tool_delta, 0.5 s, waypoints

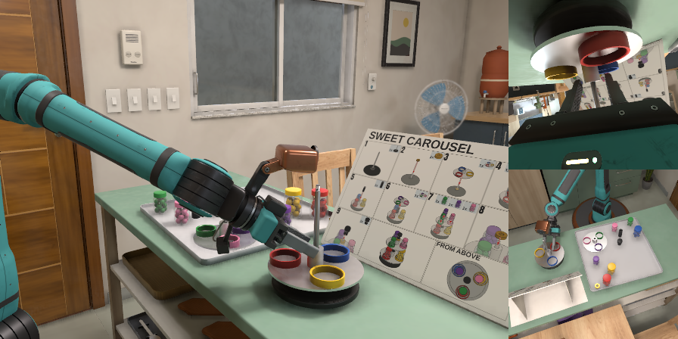R 97 314 718, 83 54 15, -17 0 99, 42. Camera 400, 0 23 97, 100 0 0

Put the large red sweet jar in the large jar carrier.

R469606462504499503524
